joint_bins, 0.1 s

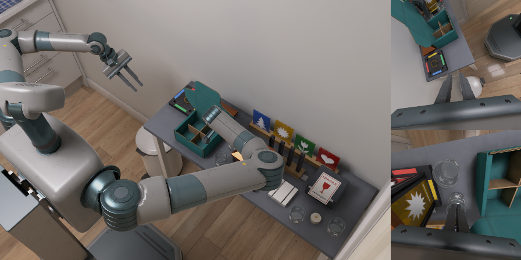R joints 78 34 -103 104 52 -75 96, 653 -182 53, 36 -11 -93, 28 96 0, 3. L joints 82 68 -93 117 91 -55 121, 559 284 172, 21 -42 -88, -93 19 -31, 24. Torso joints 767. Base. Camera -80 -713 1405, 40 42 -81, 64 -76 -7

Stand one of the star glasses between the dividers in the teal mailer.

128 128 128 128 128 128 128 13 128 128 128 128 128 128 128 47 128 128 128 128
